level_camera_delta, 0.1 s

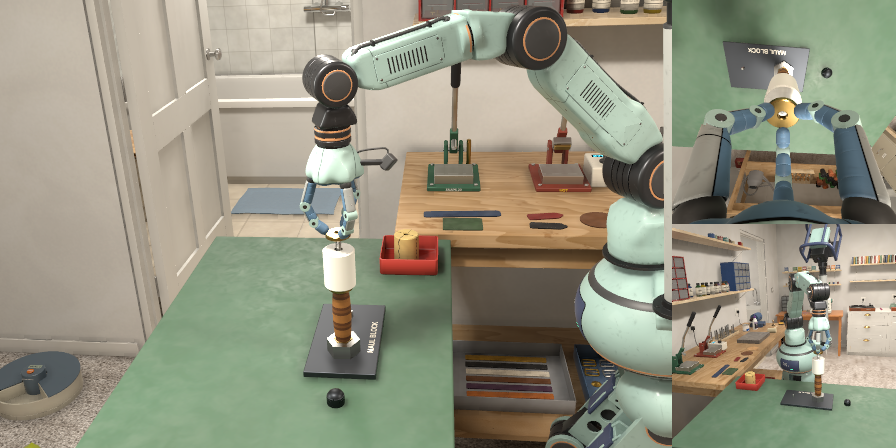R -21 508 1130, 0 100 0, -55 0 -83, 28, tips 0 -21 145, 18 11 145, -21 10 145. Base. Camera 765, -2 41 91, 100 5 0

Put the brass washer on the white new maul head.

R500505500500500500486t500521489i475484483m528485482 B500500500
